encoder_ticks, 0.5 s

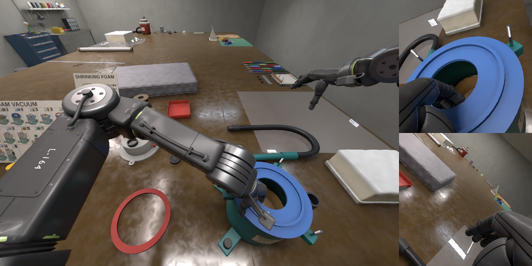R joints 139 74 -120 105 89 -54 21, 546 -347 353, 25 6 -97, 95 20 26, 81, tips 13 -10 103, 18 89 104, 3 90 105, -11 90 102, -24 88 86. L joints 100 6 -94 126 74 -62 74, 260 -135 180, -26 4 -97, -55 82 18, 47, tips 12 -11 104, 19 -72 105, 5 -68 105, -9 -36 47, -18 -35 42. Torso joints 752. Base. Head 0 43. Camera 137 -2 567, 73 0 -68, 0 -100 0
3627,2895,686,3244,3066,1431,2286,81,13,-10,103,18,89,104,3,90,105,-11,90,102,-24,88,86,3187,2116,980,3479,2895,1338,2894,47,12,-11,104,19,-72,105,5,-68,105,-9,-36,47,-18,-35,42,752,0,0,2048,2049,2537

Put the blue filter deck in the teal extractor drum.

3626,2895,686,3244,3066,1431,2286,81,13,-10,103,18,89,104,3,89,105,-11,90,102,-24,88,86,3194,2115,962,3482,2883,1355,2905,32,15,-34,99,19,-58,104,5,-64,104,-9,-36,47,-18,-35,42,752,0,0,2048,2049,2537
